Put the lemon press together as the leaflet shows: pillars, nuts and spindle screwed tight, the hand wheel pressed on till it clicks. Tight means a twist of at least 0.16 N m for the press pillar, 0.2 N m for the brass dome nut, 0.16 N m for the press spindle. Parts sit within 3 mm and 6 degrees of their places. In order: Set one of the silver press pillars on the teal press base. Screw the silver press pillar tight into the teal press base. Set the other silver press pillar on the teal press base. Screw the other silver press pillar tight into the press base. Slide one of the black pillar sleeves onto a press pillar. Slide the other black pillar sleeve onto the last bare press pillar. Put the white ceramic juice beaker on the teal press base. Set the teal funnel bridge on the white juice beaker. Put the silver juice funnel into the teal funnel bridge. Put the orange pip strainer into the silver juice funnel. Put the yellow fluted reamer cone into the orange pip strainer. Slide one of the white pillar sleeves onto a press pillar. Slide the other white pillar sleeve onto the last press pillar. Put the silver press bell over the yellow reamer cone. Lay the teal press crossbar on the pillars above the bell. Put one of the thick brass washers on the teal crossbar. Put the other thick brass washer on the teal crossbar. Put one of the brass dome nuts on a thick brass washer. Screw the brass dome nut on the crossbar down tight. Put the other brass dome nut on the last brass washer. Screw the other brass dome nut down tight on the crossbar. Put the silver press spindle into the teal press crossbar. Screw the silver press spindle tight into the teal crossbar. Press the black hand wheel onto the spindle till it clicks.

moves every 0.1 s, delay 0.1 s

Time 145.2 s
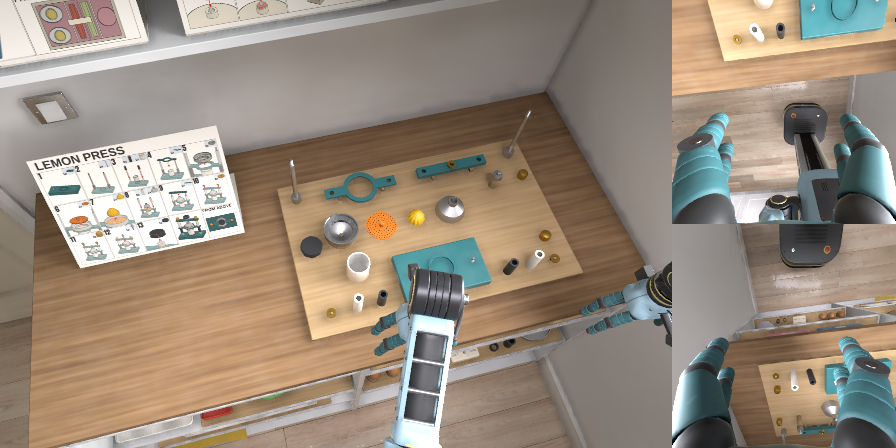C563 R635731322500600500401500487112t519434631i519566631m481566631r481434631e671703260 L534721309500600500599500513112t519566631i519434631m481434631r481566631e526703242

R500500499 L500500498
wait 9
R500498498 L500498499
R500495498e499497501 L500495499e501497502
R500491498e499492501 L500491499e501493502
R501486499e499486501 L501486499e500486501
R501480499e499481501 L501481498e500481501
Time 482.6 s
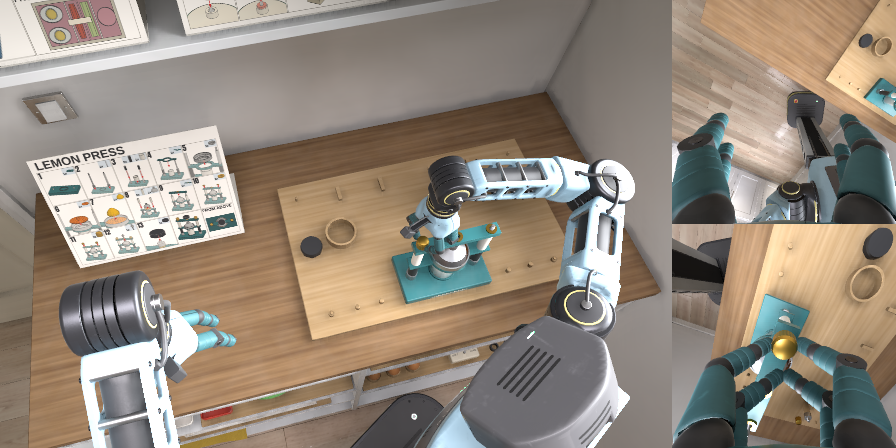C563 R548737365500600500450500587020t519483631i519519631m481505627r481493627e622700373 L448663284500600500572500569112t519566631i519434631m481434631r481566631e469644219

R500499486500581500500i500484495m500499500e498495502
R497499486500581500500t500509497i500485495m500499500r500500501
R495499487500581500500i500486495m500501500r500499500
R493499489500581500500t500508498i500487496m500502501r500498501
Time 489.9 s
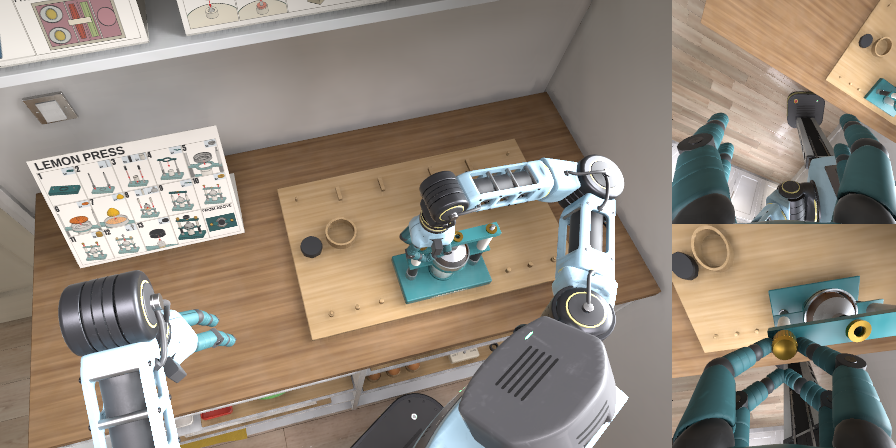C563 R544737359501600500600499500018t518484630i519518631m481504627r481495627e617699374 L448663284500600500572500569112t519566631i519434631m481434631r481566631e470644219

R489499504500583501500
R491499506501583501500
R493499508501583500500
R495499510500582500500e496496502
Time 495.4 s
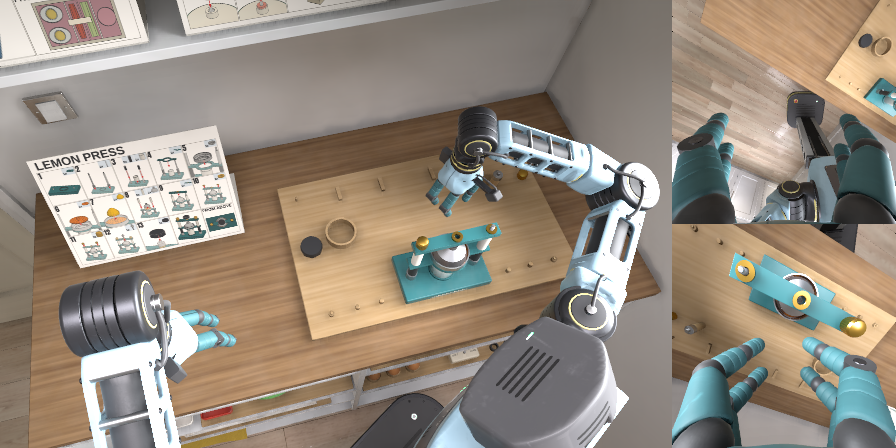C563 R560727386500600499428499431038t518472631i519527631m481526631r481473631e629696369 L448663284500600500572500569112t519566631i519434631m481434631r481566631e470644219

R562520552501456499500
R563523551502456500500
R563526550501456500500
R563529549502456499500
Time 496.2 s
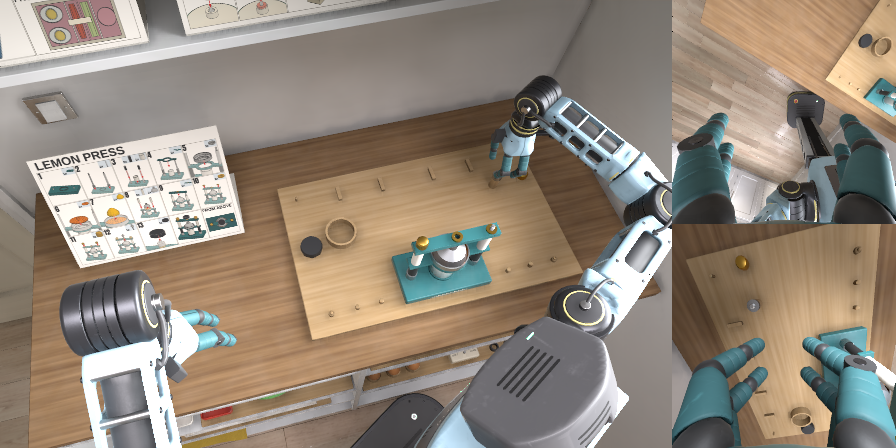C563 R597743418499600499512499401038t518472631i519527631m481527631r481473631e644696358 L448663284500600500572500569112t519566631i519434631m481434631r481566631e470644220

R558552541502457499500
R554558537502458499500
R546565531502464499500
R537568524502472499500
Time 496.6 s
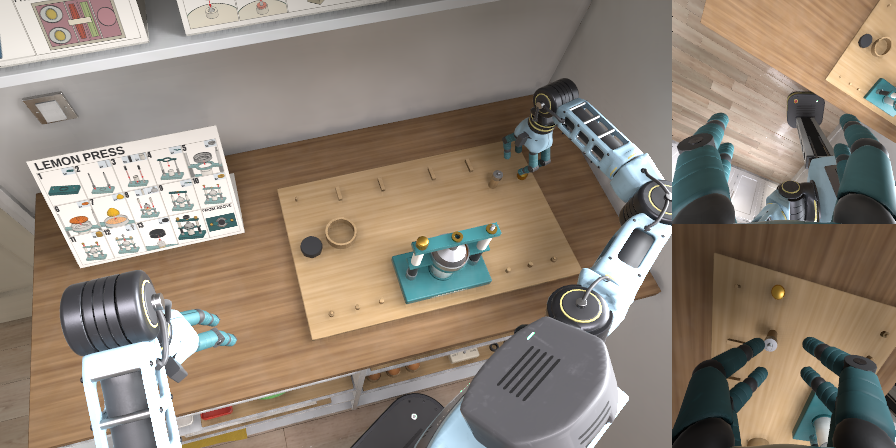C563 R614759431499600498554499416038t518472631i519527631m481527631r481473631e643697360 L448663284500600500572500569112t519566631i519434631m481434631r481566631e470644220

R525562516502482499500
R514551508
R507533503
hold
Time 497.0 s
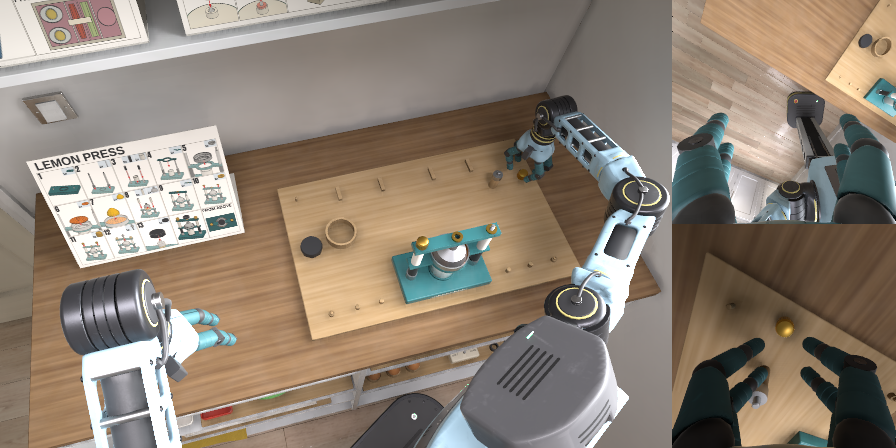C563 R622777436500600499570499428038t518472631i519527631m481527631r481473631e638702364 L448663284500600500572500569112t519566631i519434631m481434631r481566631e470644220

hold
hold
hold
hold
hold
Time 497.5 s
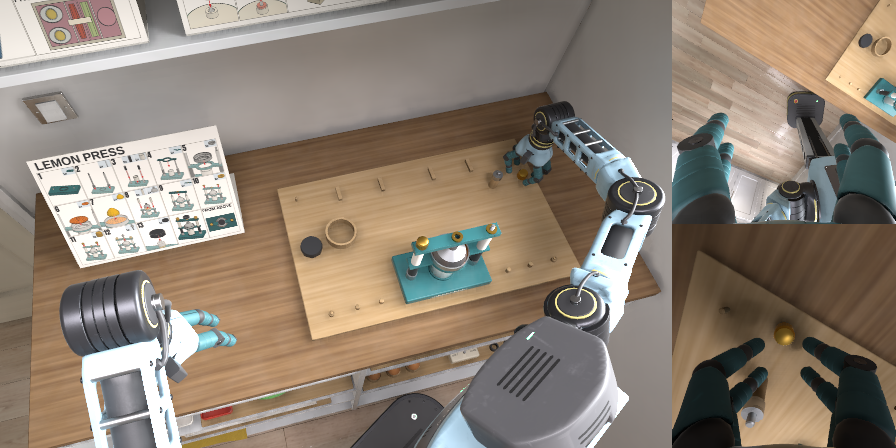C563 R622780436500600500570500429038t518472631i519527631m481527631r481473631e637703364 L448663284500600500572500569112t519566631i519434631m481434631r481566631e470644220

hold
R500499498
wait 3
R500507498
R501515498
R501520498
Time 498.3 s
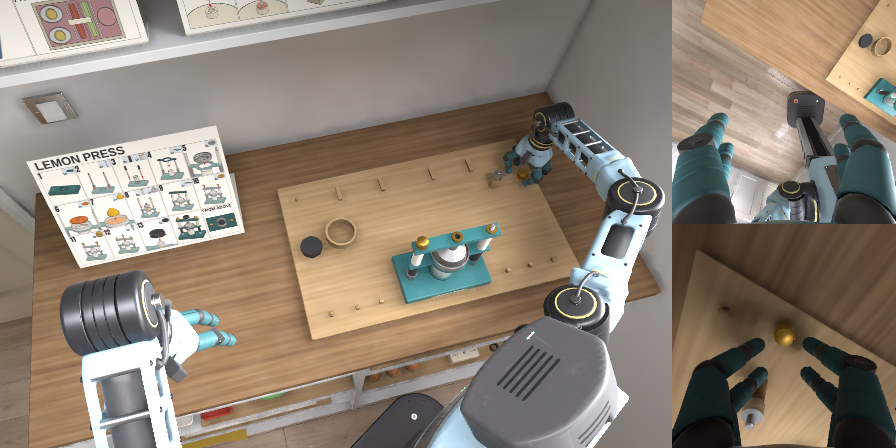C563 R622781436500600500570500429038t518472631i519527631m481527631r481473631e637703364 L448663284500600500572500569112t519566631i519434631m481434631r481566631e470644220

R501519499
R500512499
hold
hold
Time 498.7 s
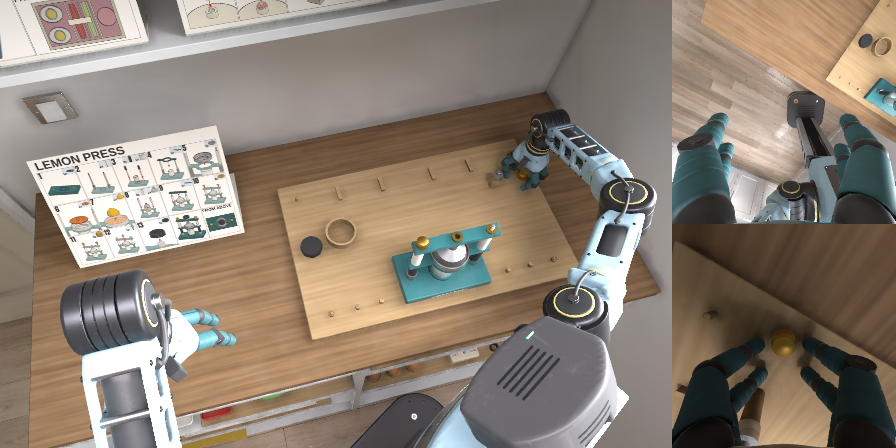C563 R622787436500600500570500429038t518472631i519527631m481527631r481473631e635705365 L448663284500600500572500569112t519566631i519434631m481434631r481566631e470644220

Rt500506500i500495500m500495500r500505500
Rt500510500m500490500
Rt500505500i500495500m500496500r500505500
Rt500505500i500495500m500496500r500505500
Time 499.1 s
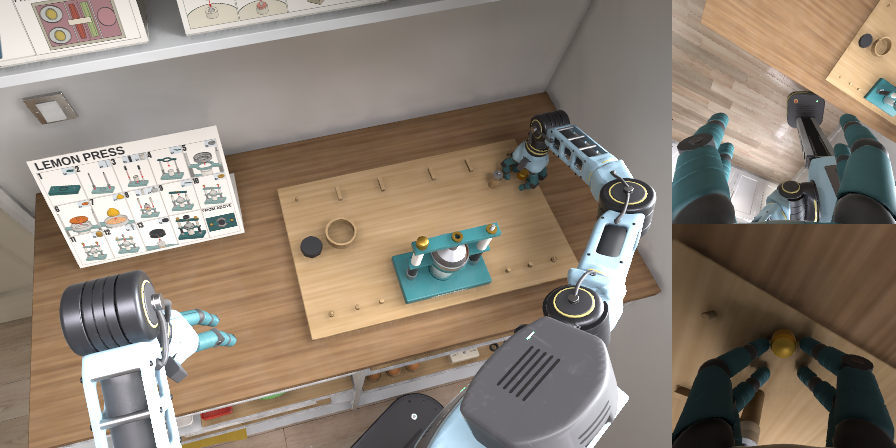C563 R622787436500600500570500429028t518479631i519523631m481521631r481477631e635705365 L448663284500600500572500569112t519566631i519434631m481434631r481566631e470644220

Rt500503500i500495500m500497500r500505500
Rt500502500i500498500m500498500r500502500
Rt500507498i500489497m500490497r500510497
Rt500513495i500480492m500482493r500518493
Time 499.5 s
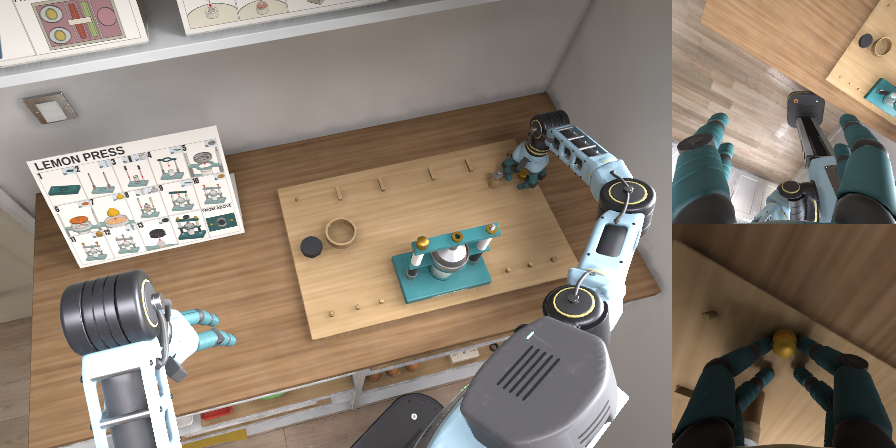C563 R622787436500600500570500429023t518481631i519521631m481518631r481481631e635705365 L448663284500600500572500569112t519566631i519434631m481434631r481566631e470644220

Rt500516493i500476489m500479490r500521490
Rt500513495i500479491m500487494r500513494
Ri500480493m500493498r500506498
Rt500511496i500482493m500496499r500504499
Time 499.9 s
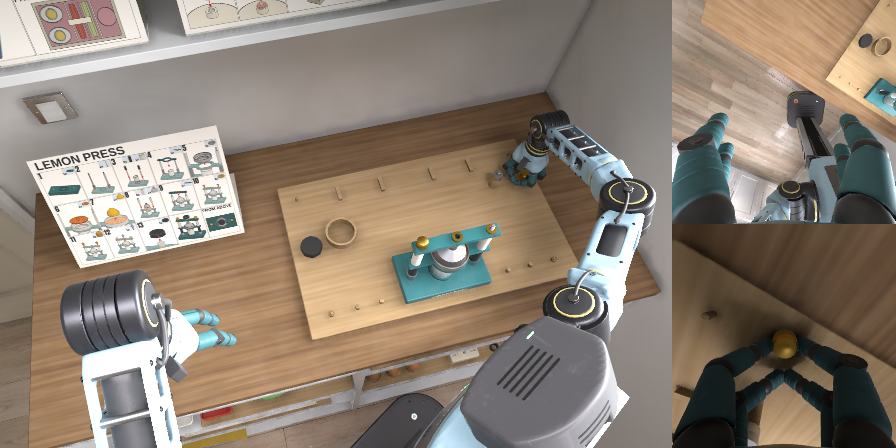C563 R622787436500600500570500429020t518483630i519519631m481506626r481494626e635705365 L448663284500600500572500569112t519566631i519434631m481434631r481566631e470644220

Rt500510497i500483494m500497499r500503499
Rt500509498i500485495m500499500r500501500
Rt500507498i500487496m500501500r500499500
Rt500506498i500490497m500502501r500497501
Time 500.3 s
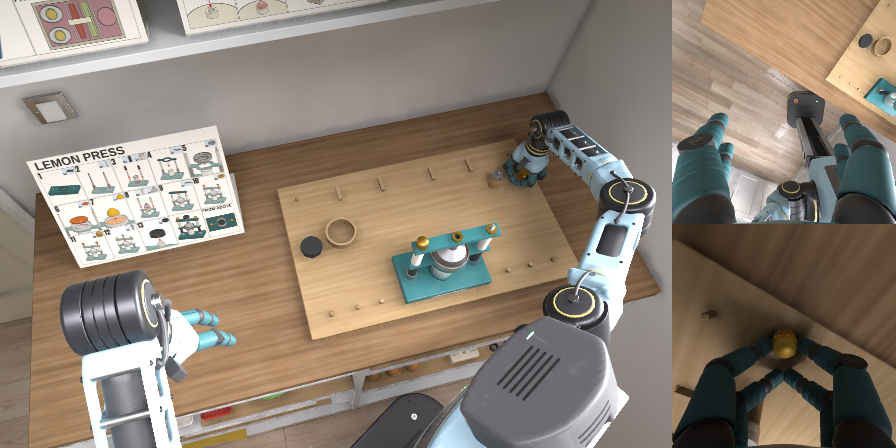C563 R622787436500600500570500429020t518483631i519519631m481506627r481493627e635705365 L448663284500600500572500569112t519566631i519434631m481434631r481566631e470644220

Rt501505499i500492498m500504502r500496502
R500497498500499500500t501504499i500494498m500506502r500494502
R499486497500498500500t500503499i500495498
R498471495500495500500t500503499m500505501r500495501
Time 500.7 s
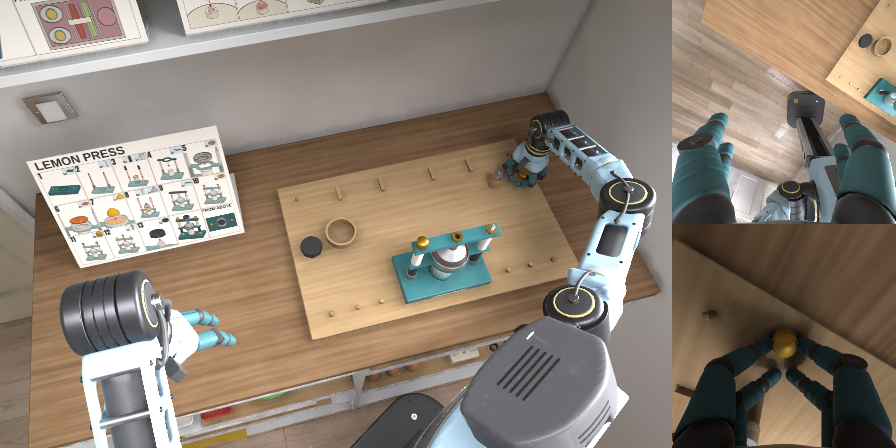C563 R622787436500600500571500429021t519482631i519520631m481511629r481488629e635705365 L448663284500600500572500569112t519566631i519434631m481434631r481566631e470644220

R495455486500482500500i500495499r500497501
R492443476500467500500t500506498i500490497m500498499r500502499
R489439466500450500500t500509497i500486495m500492497r500508497
R487441459500438500500t500511496i500483494m500489496r500511496
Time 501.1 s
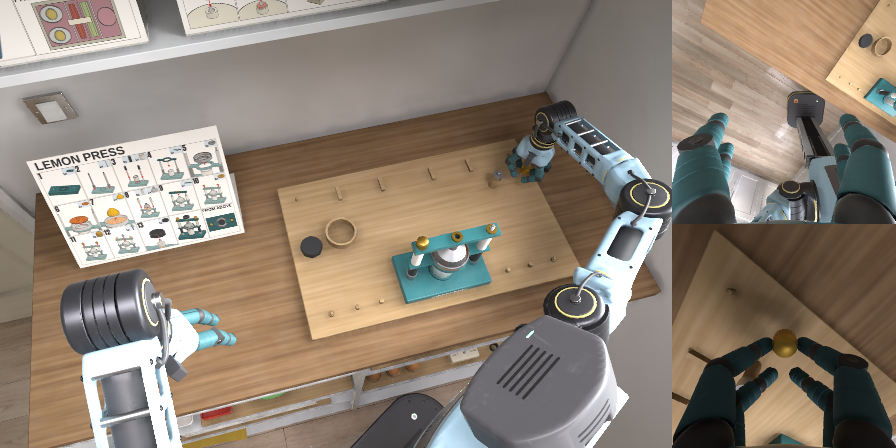C563 R621774432500600500583500445021t519482631i519520631m481513629r481486629e640701362 L448663284500600500572500569112t519566631i519434631m481434631r481566631e470644220

R485445456499431500500m500492497r500508497
R483449455499427500500t500509497i500485495m500497499r500503499
R481452455499426500500t500507498i500487496m500501501r500499501e520488473
R480454455499426500500t500506498i500489497m500502501r500498501
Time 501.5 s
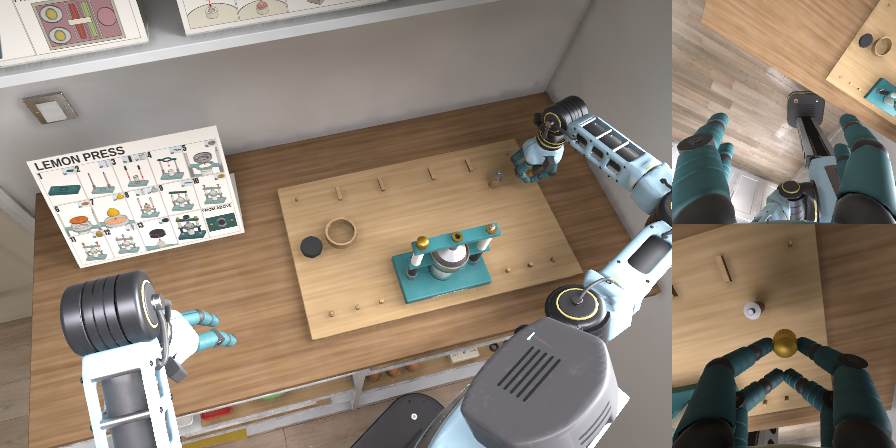C563 R616758420500600501599500513020t519483631i519519631m481506627r481493627e650693352 L448663284500600500572500569112t519566631i519434631m481434631r481566631e470644220

R478456455498426500500t500505499i500491498m500503502r500497502
R476458456498426499500t500504499i500492498m500504502r500496502
R473461457498425499500i500493498m500505501r500495501
R471463457499425500500t500503499i501494498m500505501r500495501e505500491
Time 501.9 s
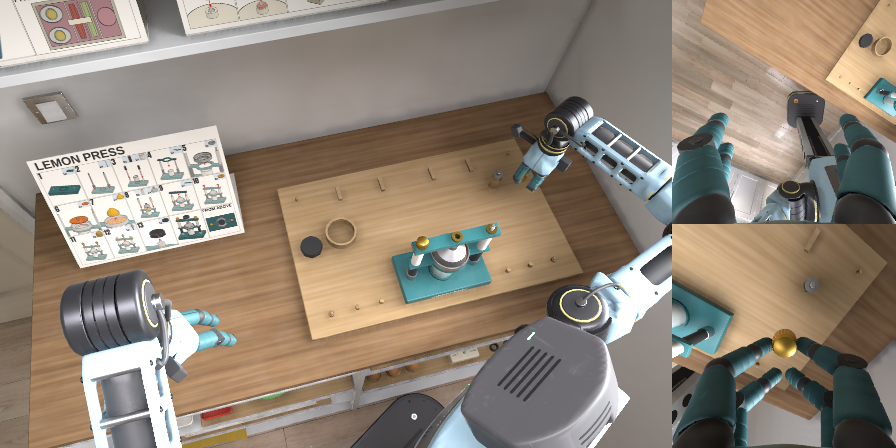C563 R609744407500600501561499579021t519482631i519520631m481510629r481489629e655690345 L448663284500600500572500569112t519566631i519434631m481434631r481566631e470644220

R468465457499425500500i501495499m500504501r500496501e502502496
R465466457499426500500i501494498e500505501
R462468455499427500500t500506498i501490497m500497499r500503499
R460471454498431500500t500508498i501488496m500494498r500506498
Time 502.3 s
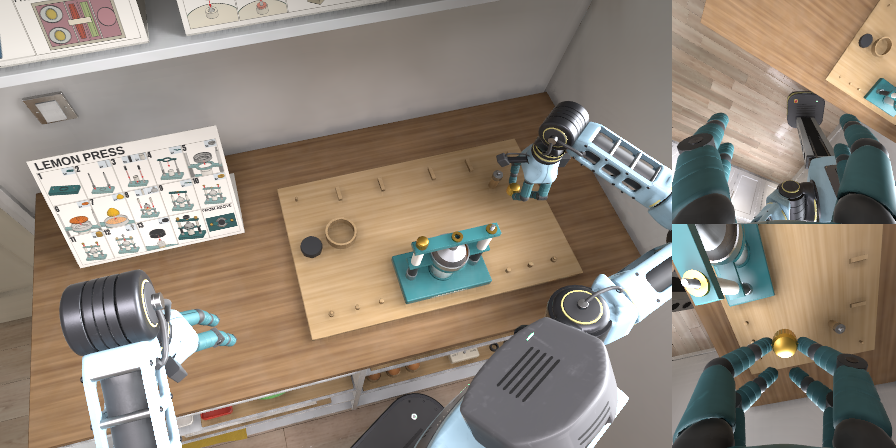C563 R600734394500600502487499599022t519482631i519520631m481514630r481485630e656690342 L448663284500600500572500569112t519566631i519434631m481434631r481566631e470644220

R461478453498444500500i501488496
R465487456499459500500t500507498i501488496
R475500466499476500500t500505498i501490497m500501500r500499500
R485510478t500504499i501492498m500503501r500497501
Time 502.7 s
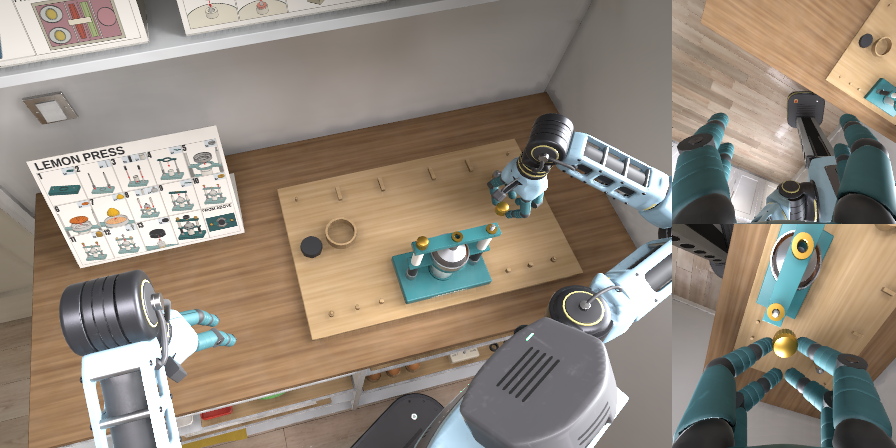C563 R588727380500600501435499576021t519483631i519520631m481508628r481491628e654691345 L448663284500600500572500569112t519566631i519434631m481434631r481566631e470644220

R494512489t500503499i501494498m500505502r500495502
R498508495499498500500i501495498
Rt500503499i501495498m500504501r500496501
Ri501495498
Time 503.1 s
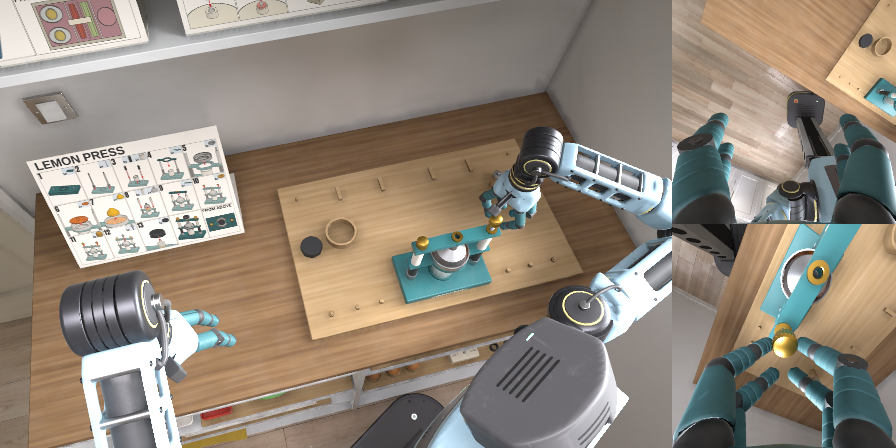C563 R586730377500600500430500571022t519482631i519520631m481512630r481486630e654691346 L448663284500600500572500569112t519566631i519434631m481434631r481566631e470644220

Rt500504499i501493498m500501500r500500499
Rt500506498i501490497m500496498r500504498
Rt500509497i501486496m500492497r500508497
Ri501485495m500491497r500508497
Rt500509497i501485495
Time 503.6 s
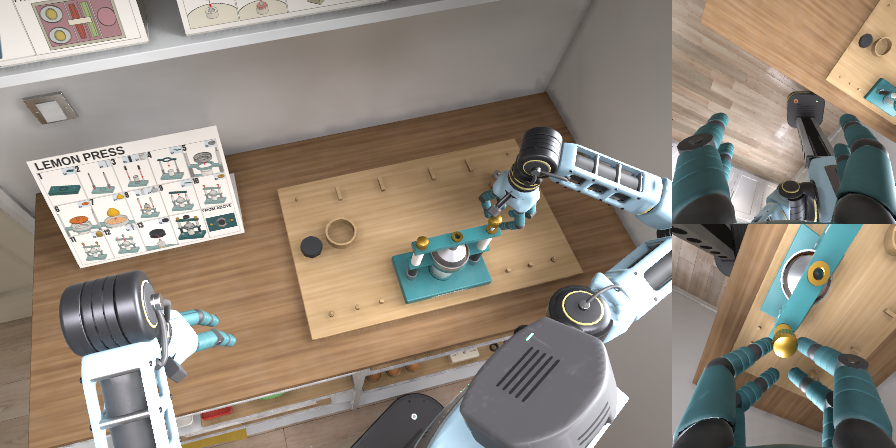C563 R586731377500600500430500571021t519482631i519520631m481511629r481488629e654691346 L448663284500600500572500569112t519566631i519434631m481434631r481566631e470644220

Ri501487496m500498500r500502500
Rt500507498i501489497m500502501r500498501
Rt500505499i501492498m500504502r500496502
Rt500504499i501493498m500505502r500495502
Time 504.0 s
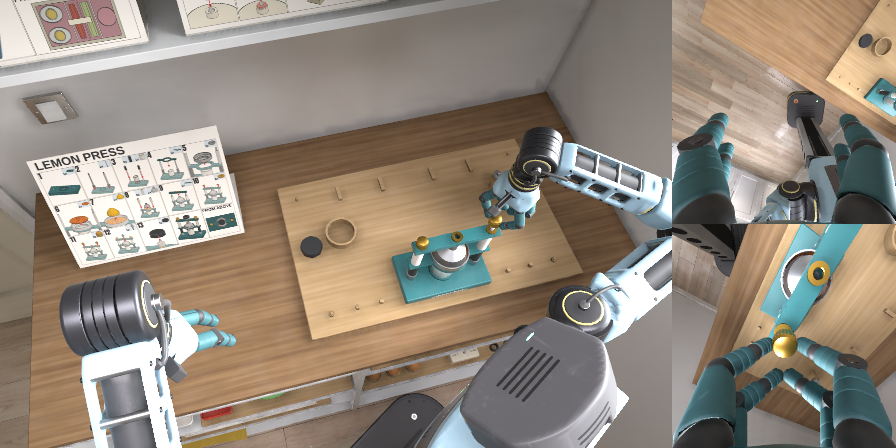C563 R586731377500600500430500571021t519483631i519520631m481507628r481492628e654691346 L448663284500600500572500569112t519566631i519434631m481434631r481566631e470644220

Rt500503499i502494498m500505502r500495502
R500500498t500503499i501495498m500505501r500495501
R501503498t500502499i501496499m500504501r500496501
R503507498t500503499i501496499
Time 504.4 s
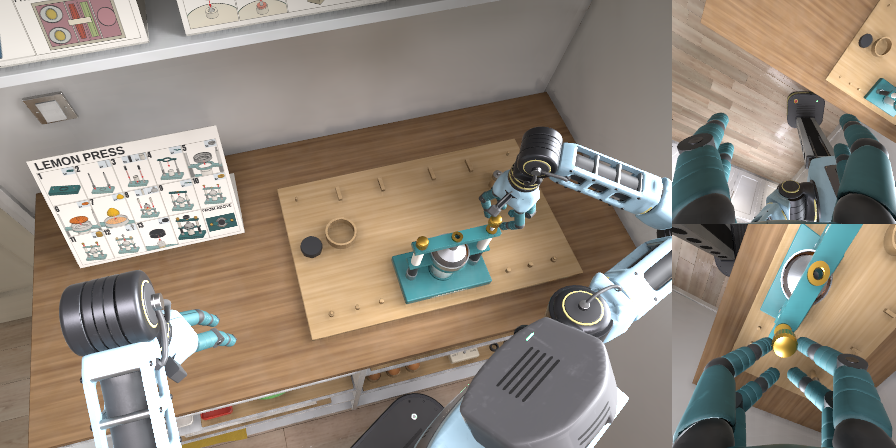C563 R586731377500600500430500571022t519482631i519520631m481512630r481487630e654691346 L448663284500600500572500569112t519566631i519434631m481434631r481566631e470644220

R503509498t500505498i501492497m500498499r500503499
R502511498t500509497i501486495m500492497r500508497
R501511498t500510497i501484494m500490496r500511496
R501511499t500510497i501483495m500491497
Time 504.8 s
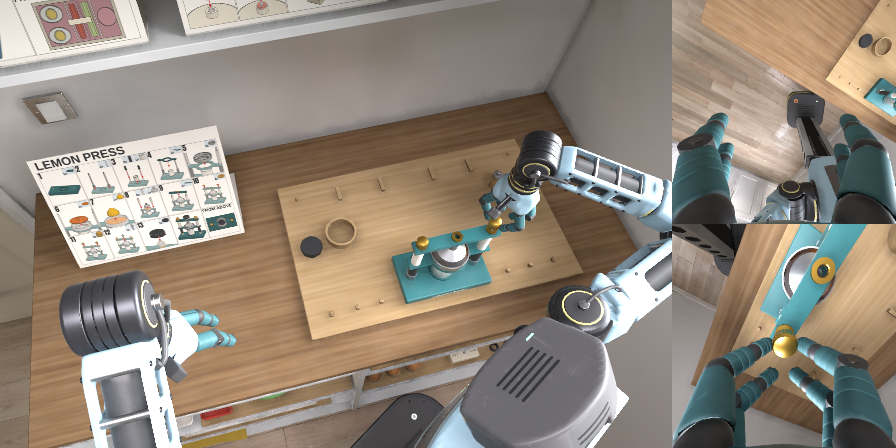C563 R586733377500600500430500571021t519482631i519520631m481512629r481487629e655691345 L448663284500600500572500569112t519566631i519434631m481434631r481566631e470644220

R500508499i501485495m500496498r500504498
Rt500507497i501487496m500501500r500499500
Rt500506498i501490497m500503501r500497501
Rt500504499i501492498m500505502r500495502
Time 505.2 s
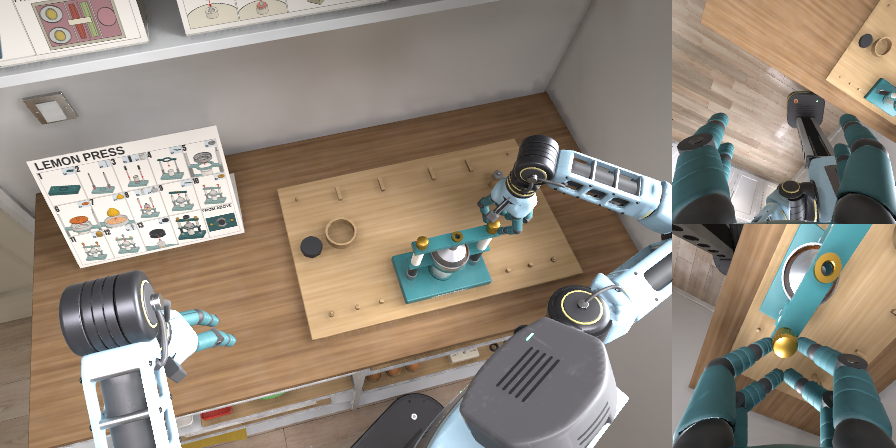C563 R586736377500600500430500571020t519483631i519519631m481507627r481492627e655691344 L448663284500600500572500569112t519566631i519434631m481434631r481566631e470644220

Ri502492498r500496502
Rt500506499i502490497m500501501r500499501
R501500498500504500500t500507498i502488496m500497499r500502499
R503500495500524500500t500510497i502484494m500493497r500506497
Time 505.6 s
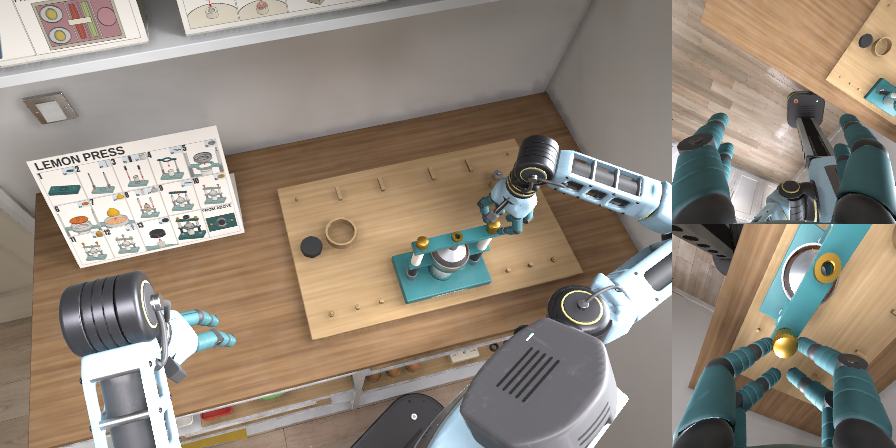C563 R586736377500600500430500571021t519482631i519520631m481511629r481489629e655691344 L448663284500600500572500569112t519566631i519434631m481434631r481566631e470644220

R505500492500547500500t500509497i502486495m500495498r500505498e505501493
R505500489500566500500t500507498i502487496m500499500r500502500
R504500487500575500500i502489497m500502501r500499501
R501500486500579500500t500506498i502490497m500503501r500497501
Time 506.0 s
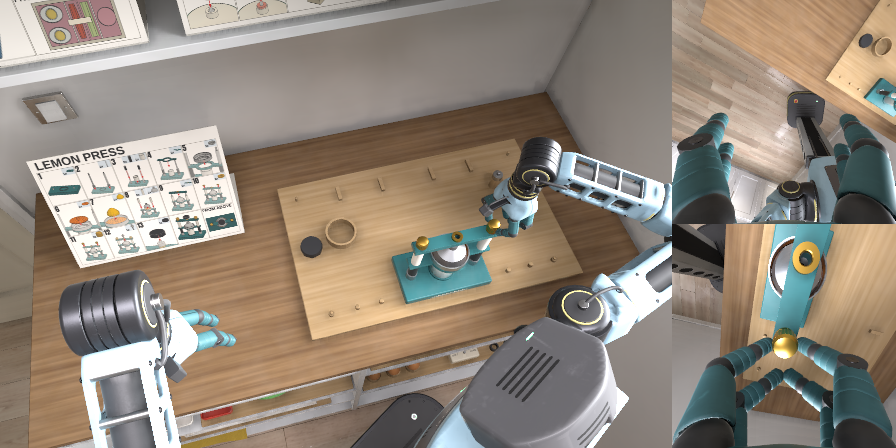C563 R587736375500600500460500592020t519483631i519519631m481507627r481492627e656691343 L448663284500600500572500569112t519566631i519434631m481434631r481566631e470644220

R498500486500580500500t500505498i502491497m500503501r500497501
R496500487500581500500t500504499i502492498m500504501r500496501
R494500489500581500500i502492498e499498502
R492500490500581500500t500507498i502488496m500498499r500502499e496499506
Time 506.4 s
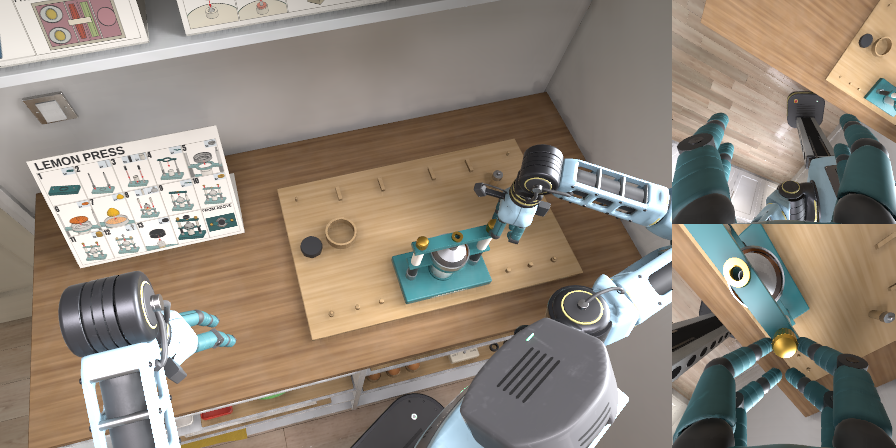C563 R587736371500600500542500591021t518482631i519520631m481510629r481489629e657689341 L448663284500600500572500569112t519566631i519434631m481434631r481566631e470644220

R490500492500581500500t500509497i502486495m500495498r500505498e495501509
R489500495500581500500t500510497i502486495m500494498r500506498
R488500498500581500500i502487496r500504499
R488500500501581500500t500509497i502488496m500499500r500501500
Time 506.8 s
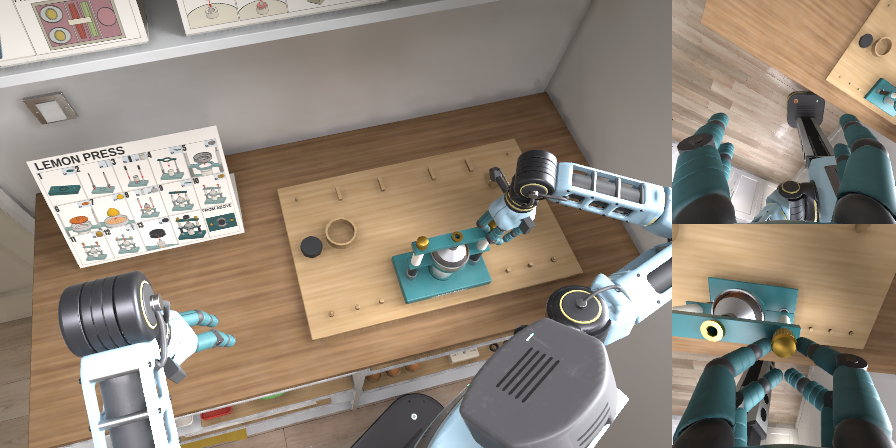C563 R584736369500600500596500528020t518482631i519519631m481507627r481492627e655689343 L448663284500600500572500569112t519566631i519434631m481434631r481566631e470644220

R489500503501581500500t500508498i502489497m500501501r500499501
R490500505501581500500t500507498i502491497m500503501r500497501
R491500507500581500500t500506498i502493498m500503501r500496501
R493500509500581500500t500505498i502494498m500504501r500496501e493505513
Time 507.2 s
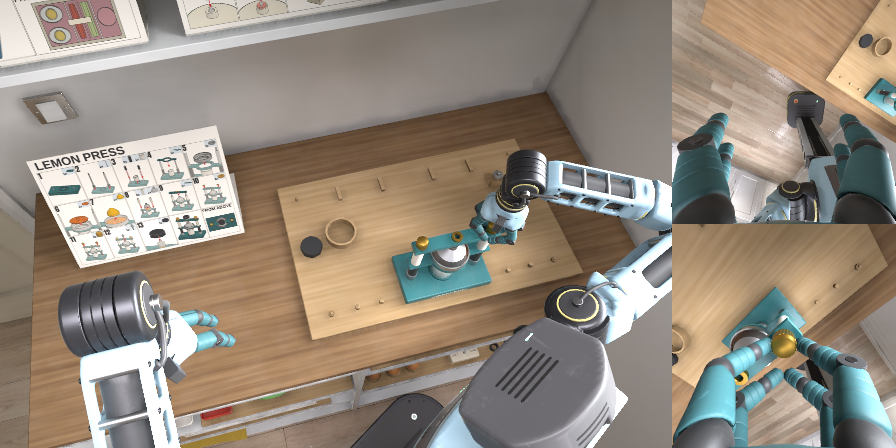C563 R580736369500600500584500445021t518482631i519519631m481508628r481491628e653688347 L448663284500600500572500569112t519566631i519434631m481434631r481566631e470644220

R496500511500581501500i502495498m500504501r500496501e492506511
R498500511500581500500t500507498i502492497m500501500r500501500
R501500511500581500500t500510497i502487496m500495498r500505498
R504500511500581500500t501514495i502481493m500488495r500512495
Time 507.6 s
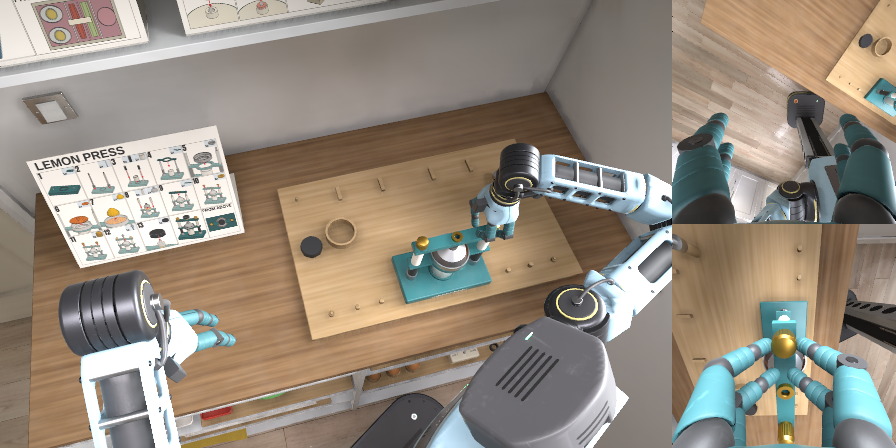C563 R578736373500600500513500401021t518482631i519519631m481511629r481488629e651690350 L448663284500600500572500569112t519566631i519434631m481434631r481566631e470644220

R506500510500581500500i502480492m500488495r500511495
R509499509500581500500i502482493m500493497r500507497
R511499507500581500500t500511497i502484495m500497499r500503499
R512499504501581500500t500510497i502486495m500499500r500501500e506496491
